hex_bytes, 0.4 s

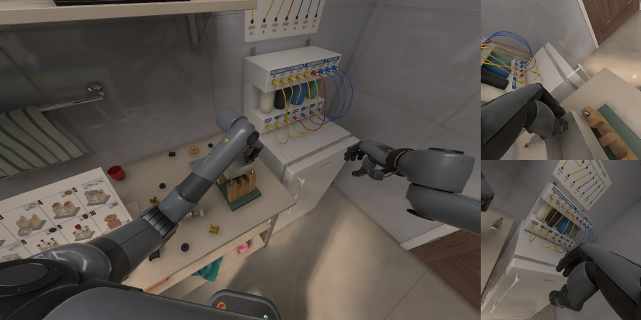R 363 402 356, 1 97 26, 1 -26 97, 38, tips 17 19 123, 26 74 125, 6 74 124, -15 74 121. L 33 487 458, -19 98 1, -84 -16 -52, 0, tips 17 -40 123, 24 -52 125, 6 -53 124, -14 -43 56. Base. Camera 650, 0 73 68, 100 0 0

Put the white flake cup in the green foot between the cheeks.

80080080080080080099A80080080080080080080080080080080080080E7E589C800800800FFF800800800800800800800800800800800800800800800
